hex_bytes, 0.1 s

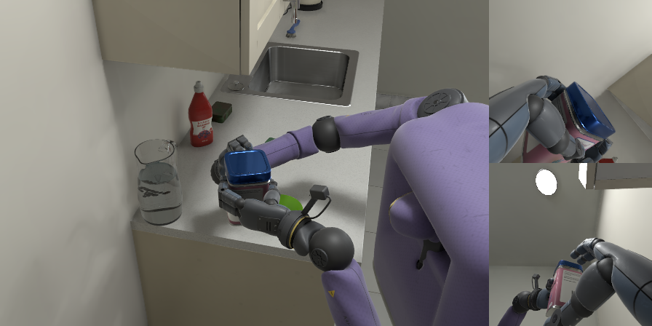R 16 620 841, 43 -11 -90, -28 -96 -1, 83, tips 17 -17 101, 26 96 103, 7 96 103. L 8 561 722, -19 0 98, 98 -3 19, 67, tips 7 0 105, 26 -82 107, 7 -83 107. Camera 929, 0 58 81, 100 0 0

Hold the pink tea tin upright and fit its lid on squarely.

7DB7E781477688E86F0008008328178007D480D8007ED80D81E7D57CB8008008005E6800800800800800800800800800
